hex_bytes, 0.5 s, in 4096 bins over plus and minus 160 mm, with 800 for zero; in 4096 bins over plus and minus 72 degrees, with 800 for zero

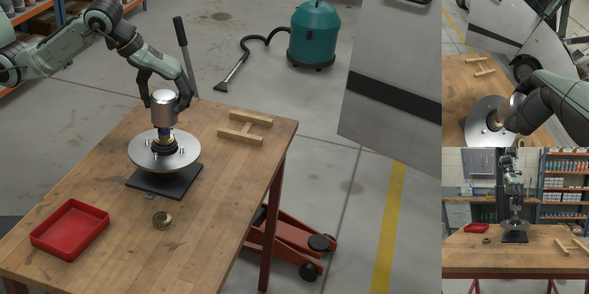R -117 666 1120, 0 100 0, 100 0 6, 57, tips 20 19 149, 28 95 150, 5 97 150, -16 90 145. Base. Camera 898, 2 58 81, 100 -4 0

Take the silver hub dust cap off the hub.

53EAF283C7FB7F4798A0E7F27758417FA84981980082680D800800800800800800
